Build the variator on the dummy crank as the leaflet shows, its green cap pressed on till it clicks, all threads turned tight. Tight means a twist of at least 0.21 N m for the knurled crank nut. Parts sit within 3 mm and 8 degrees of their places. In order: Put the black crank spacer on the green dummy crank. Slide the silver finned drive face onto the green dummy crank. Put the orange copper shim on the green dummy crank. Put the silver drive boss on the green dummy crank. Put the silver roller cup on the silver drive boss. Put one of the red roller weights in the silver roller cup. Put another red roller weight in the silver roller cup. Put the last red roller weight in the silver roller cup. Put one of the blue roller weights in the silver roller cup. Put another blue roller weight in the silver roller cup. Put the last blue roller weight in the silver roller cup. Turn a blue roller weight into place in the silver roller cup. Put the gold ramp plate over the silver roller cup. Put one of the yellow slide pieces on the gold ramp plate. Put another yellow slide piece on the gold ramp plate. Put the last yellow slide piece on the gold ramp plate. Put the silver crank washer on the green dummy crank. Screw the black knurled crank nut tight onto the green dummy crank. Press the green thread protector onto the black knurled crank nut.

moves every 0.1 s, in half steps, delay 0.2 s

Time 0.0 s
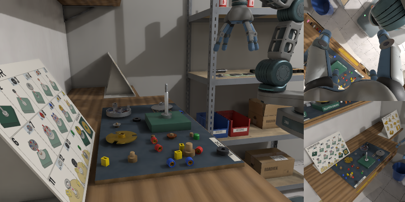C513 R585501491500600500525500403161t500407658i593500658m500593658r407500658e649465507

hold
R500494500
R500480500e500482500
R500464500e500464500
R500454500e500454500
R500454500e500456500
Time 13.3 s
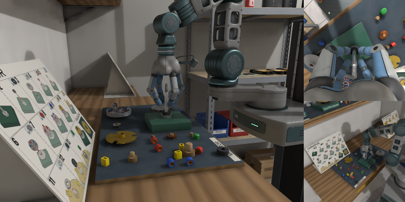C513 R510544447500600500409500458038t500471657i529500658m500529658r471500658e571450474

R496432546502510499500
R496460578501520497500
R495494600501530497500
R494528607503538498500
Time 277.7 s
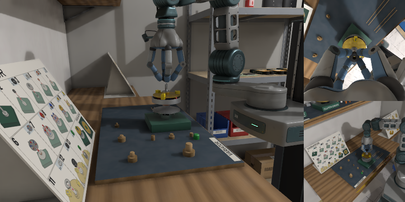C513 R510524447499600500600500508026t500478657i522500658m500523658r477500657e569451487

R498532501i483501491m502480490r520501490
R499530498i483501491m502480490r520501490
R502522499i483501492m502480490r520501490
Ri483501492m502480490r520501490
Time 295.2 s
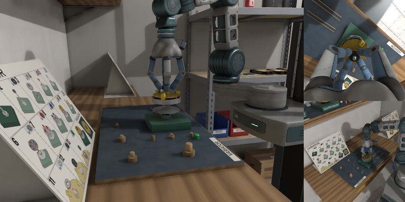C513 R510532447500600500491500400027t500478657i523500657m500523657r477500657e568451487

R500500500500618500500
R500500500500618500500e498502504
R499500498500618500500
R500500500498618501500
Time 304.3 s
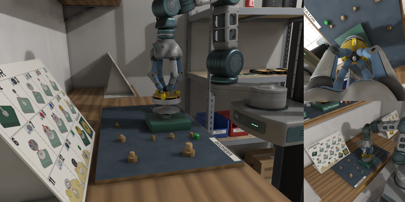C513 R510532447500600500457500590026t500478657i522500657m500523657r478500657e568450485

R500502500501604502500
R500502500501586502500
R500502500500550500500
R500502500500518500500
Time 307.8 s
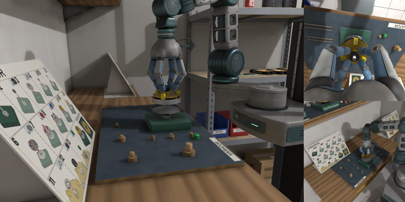C513 R510532447500600500455500411038t500471658i528500657m500528658r471500657e568451486

R500500500501386502500
R500500500501386502500
R500500500500386500500
R500500500500384500500
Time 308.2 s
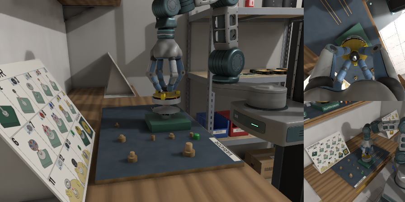C513 R510532447500600500547500412038t500471658i528500657m500528658r471500657e568451486

R500500500500384500500
R500500500500388500500
R500500500500400500500
R500498500501418502500
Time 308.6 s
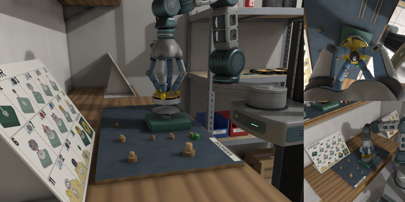C513 R510532447500600500597500477038t500471658i528500657m500528658r471500657e568451486

R500498500501452502500
R500500500500482500500
hold
R500500500
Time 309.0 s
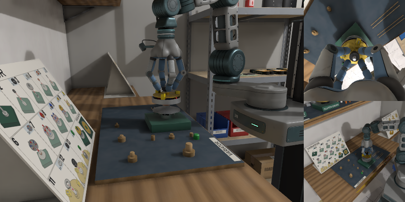C513 R510532447500600500597500526038t500471658i528500657m500528658r471500657e568451486

Rt500505500i495500500m500495500r504500500
hold
Rt500505500i495500500m500495500r504500500
Rt500505500i495500500m500495500r504500500
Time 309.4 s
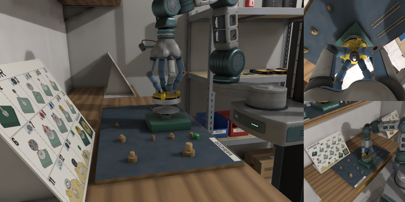C513 R510532447500600500596500526034t500474658i526500657m500526658r473500657e568451486

Rt500503500i499500500m500499500r504500500
Rt500500499m500500499r502500500
Rt500509496i487500494m500486494r511500495
Rt500516492i476500487m500475487r522500488
R500500500500506500500t500516492i476500487m500475487r522500488e498506505
R500500500500534500500
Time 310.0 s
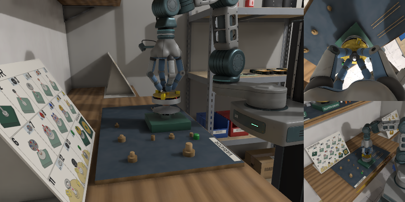C513 R510532447500600500596500526027t500478657i523500657m500523657r477500657e568451486

R500500500498566501500
R500500500500594500500t500516492i476500487m500475487r523500488
R500500500500610500500t500518491i473500485m500472484r525500486
R500500500500616500500t500520489i470500482m500469481r528500483
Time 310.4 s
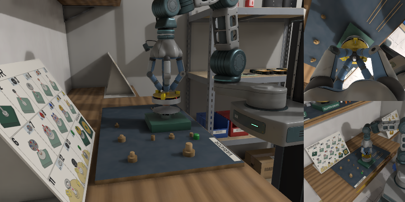C513 R510533447500600500600500493025t500479657i522500657m500523657r478500657e567452487

R500500500500618500500t500521489i469500481m500468480r530500482
R500500500500618500500
R500502500500618500500m500468481
R499502498500618500500
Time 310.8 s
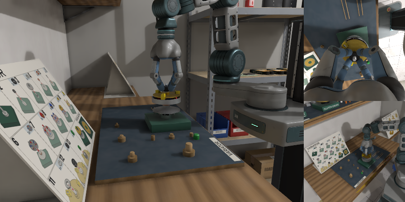C513 R510533447500600500560500420025t500479657i522500657m500522657r478500656e568451487

R499502498500618500500
R499502498500618500500
R499502498500618500500e498502504
R499502498500618500500
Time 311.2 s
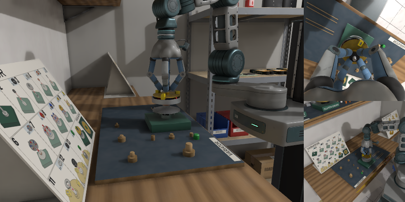C513 R510533447500600500478500402025t500479657i522500657m500522657r478500656e568451486

R499504498498618501500
R497504499500618500500
R497504499500618500500
R497504499499618498500
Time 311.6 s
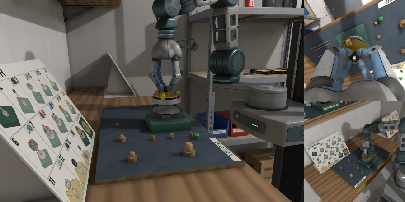C513 R510533447500600500411500454025t500479657i522500657m500522657r478500656e568451486

R498504501498618501500
R498504501500618500500
R498506501500620500500
R498506501500618500500
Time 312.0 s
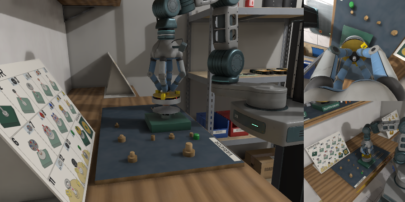C513 R510533447500600500408500538025t500479657i522500657m500522657r478500656e568451486

R498506501500618500500
R498506501500620500500e498500501
R498506501500618500500
R498506501500604500500
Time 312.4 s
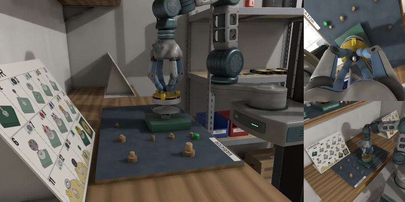C513 R510533447500600500459500591025t500479657i522500657m500522657r478500656e569450484

R500508500500586500500
R500506500500552500500
hold
R500506500500506500500
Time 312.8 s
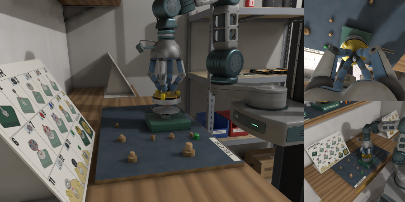C513 R510533447500600500532500595025t500479657i522500657m500522657r478500656e569450484

hold
hold
Rt500515492i476500487m501475487r523500487
Rt500505497i491500496m500491496r508500496
Rt500499500i501500500m500501500r499500500
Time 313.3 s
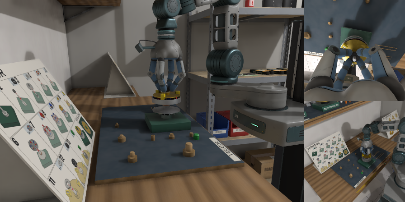C513 R510533447499600500540500592025t500479657i522500657m500522657r478500656e569450484

Rt500497500i503500500m500503500r497500500
Rt500496500i504500500m500504500r496500500
hold
hold
Rt500498500i502500500
